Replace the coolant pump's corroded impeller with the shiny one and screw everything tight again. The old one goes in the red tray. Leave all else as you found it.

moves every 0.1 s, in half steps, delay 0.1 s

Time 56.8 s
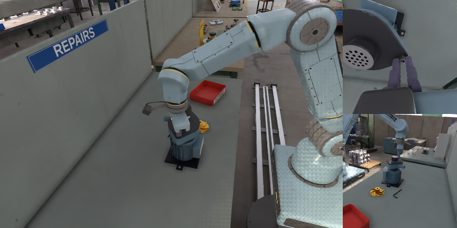C537 R501618382500600499531499405011e576536378

R496500498501396502497
R496500498500392500497e496502527
R496500498500392500497
R498500497501394502504
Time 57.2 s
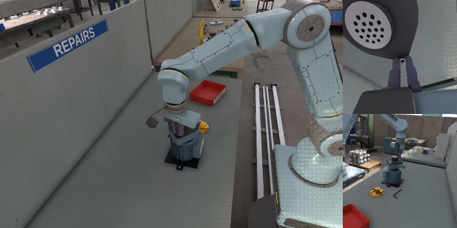C537 R500618381500600500590500457011e575537383

R498500497501394502500
R499500498500394500500
R499500498501394502500
R501500497501394502500
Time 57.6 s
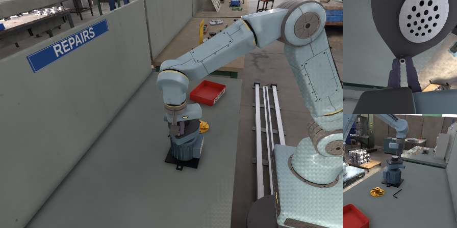C537 R500618380500600500594500535011e575537387

R501500497501392502500
R502500499501392502500e502504528
R502500499499394503500
R503500501499394503500
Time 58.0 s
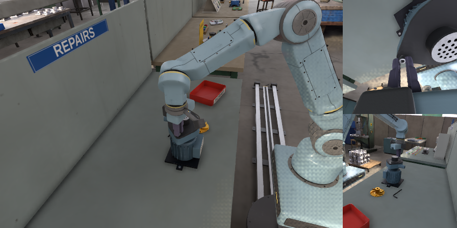C537 R501618379501600500549500587010e575538391

R503500501501392502500
R501500502501394502500
R501500502499394503500
R502500503499394503500
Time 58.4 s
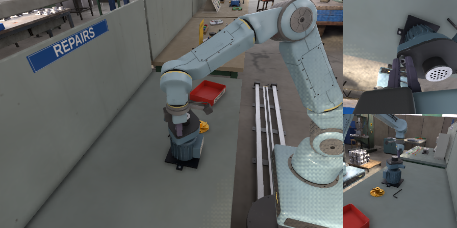C537 R502618380501600500460500592010e576539397

R502500503499394503500
R501500504499394503500e500508532
R501500504499396503500
R501500504499394503500
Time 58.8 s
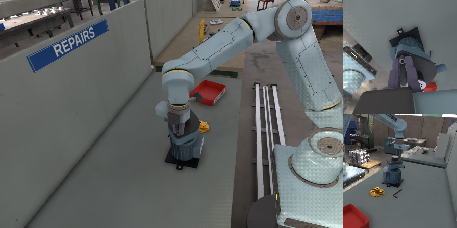C537 R503618380500600500406500535010e576540403

R499500506499394503500
R499498506501394502500
R498498504501396502500e494518533
R498498504498398501500
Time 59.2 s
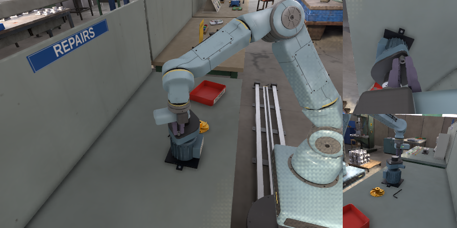C537 R502618381500600501410500456010e575543410

R498498504498426501500
R499498503498466501500
hold
R500498500500500500500
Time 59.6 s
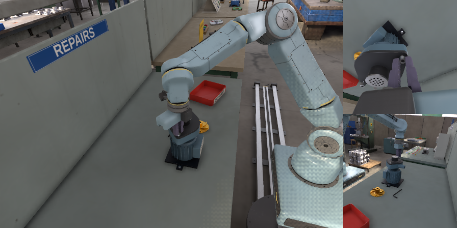C537 R502618382500600500430500429010e574545413

hold
R500498500500502500510
R501498502500502500509
hold
R504502499500528500500
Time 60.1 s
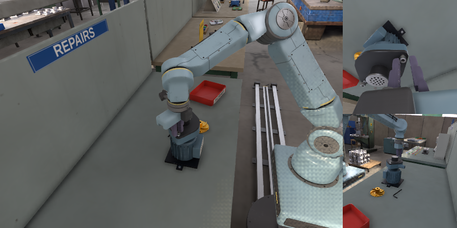C537 R502617382500600499429500429020e574545413

R509502499502570499500
R509500496501596497500
R504500492499604498500
R502500492500604500500
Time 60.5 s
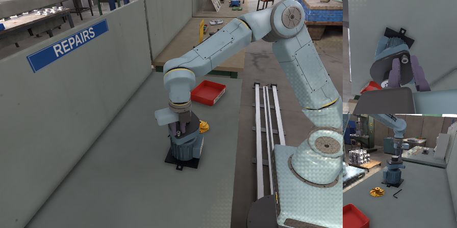C537 R504618381500600500403500476020e576542409

R500500490500604500500e502488474
R499500491500604500500
R496502493501604497500
R494500492501604497500
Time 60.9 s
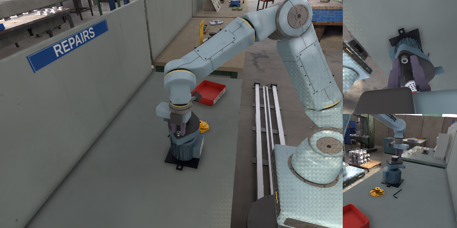C537 R503618379500600500420500560020e576539401

R491500494499604498500
R492498496500604500500
R491500497502606499500
R492500498501606497500e494500480
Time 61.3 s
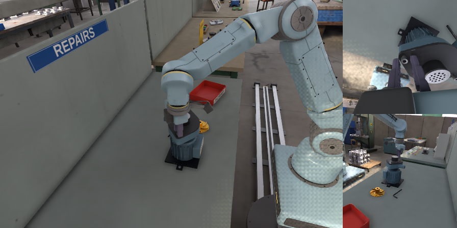C537 R502617378500600500488500599020e576538394

R491500501499608498500
R491500504500608500500
R492500503500608500500
R493500507499610498500
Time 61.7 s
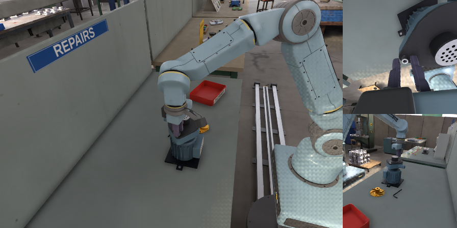C537 R500617379500600500565500576020e575538390

R494500509499608498500
R496500508501608497500e497502488
R498500508502608499500
R500502510500608500500
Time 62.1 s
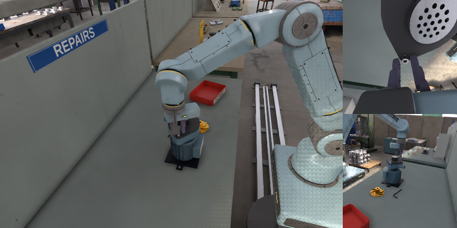C537 R499617381500600500600500504020e574538386

R503500508500608500500
R503500508499610498500
R504500507500610500500
R508500504500608500500
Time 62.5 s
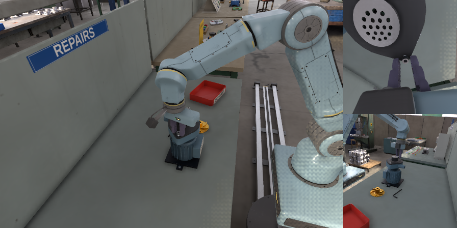C537 R499618383500600500570500429020e575537381

R510498500500602500488
R506500498500568500500
R502500496500524500500
R498500501500468500500
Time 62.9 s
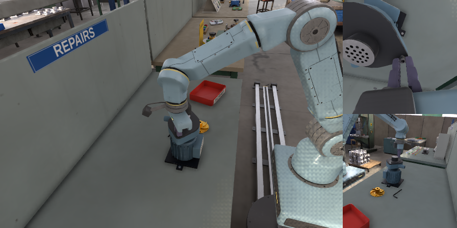C537 R501617382500600500527500404011e576536378

R497500499500420500500e499502523
R496500498500398500497
R496500498500394500497
R498500497501392502497
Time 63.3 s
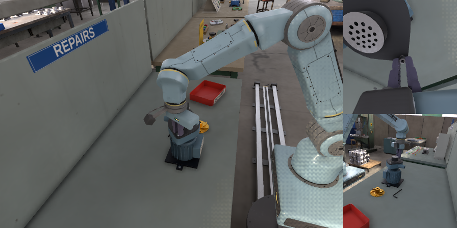C537 R500617381501600500582500443011e575537382

R498500497501394502500
R498500497500394500500
R501500497500394500497
R501500497501392502500
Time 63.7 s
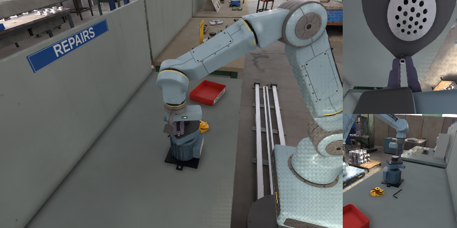C537 R500617380500600500598500520011e575537386

R501500497501394502500
R502500499501396502497e501502526
R502500499501396502500
R502500499499392503497
